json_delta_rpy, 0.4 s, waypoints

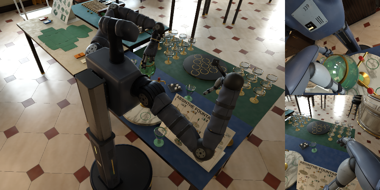R 330 -391 521, 0 50 -87, 100 0 0, 96, tips 15 -33 110, 21 126 110, 4 127 111, -13 127 107, -30 122 87. L 343 78 408, 1 1 -100, 94 34 1, 96, tips 15 10 124, 24 -103 125, 6 -103 125, -10 -40 64, -22 -39 58. Base. Camera -444 -698 1193, 50 52 -70, 73 -68 2

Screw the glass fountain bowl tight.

{"right": {"position": {"x": 0.1, "y": 0.1, "z": -0.2}, "thumb": {"thumb_x": -0.6, "thumb_y": -0.1, "thumb_z": -0.6}, "index": {"index_x": -0.2, "index_y": 0.4, "index_z": -0.6}, "middle": {"middle_x": 0.0, "middle_y": -0.3, "middle_z": 0.3}, "ring": {"ring_x": 0.0, "ring_y": 0.1, "ring_z": -0.1}, "little": {"little_x": 0.2, "little_y": 0.2, "little_z": 0.0}}, "left": {"position": {"x": -0.5, "y": 0.9, "z": -0.3}, "rotation": {"roll": -0.5, "pitch": 0.0, "yaw": 45.2}, "thumb": {"thumb_x": 0.0, "thumb_y": -2.9, "thumb_z": 0.6}, "index": {"index_x": 0.0, "index_y": 2.9, "index_z": 0.5}, "middle": {"middle_x": 0.0, "middle_y": 1.9, "middle_z": 0.0}, "ring": {"ring_x": 0.0, "ring_y": 0.0, "ring_z": 1.8}, "little": {"little_x": 0.6, "little_y": 0.0, "little_z": 0.9}}, "base": {"forward": 0.2, "left": 0.0, "turn_left": 0.0}}
